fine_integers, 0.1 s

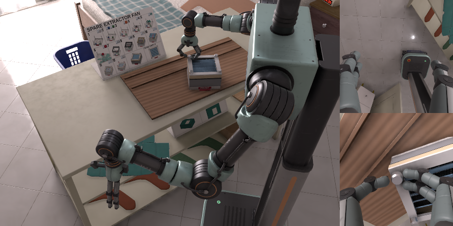R 413 -580 116, 0 0 -100, -100 4 0, 21, tips 0 -20 129, 12 19 131, -12 18 130. L 512 317 193, 0 0 -100, 0 -100 0, 126, tips 0 75 145, 12 -74 147, -12 -74 147. Base. Camera 188 904 1214, 16 -68 -71, -98 -21 -2
41322,-57997,11550,-21747,22669,0,2136,0,-2006,12903,1152,1894,13120,-1152,1785,13048,51171,31724,19269,-31414,2,34,12610,0,7514,14545,1151,-7407,14654,-1151,-7407,14654,0,0,0

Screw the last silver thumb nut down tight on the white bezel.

41242,-57974,12108,-21946,22479,21,2072,0,-1983,12869,1152,1839,13036,-1151,1831,13043,51177,31713,19276,-31415,3,26,12610,0,7516,14543,1151,-7410,14652,-1152,-7410,14652,-13,-9,0
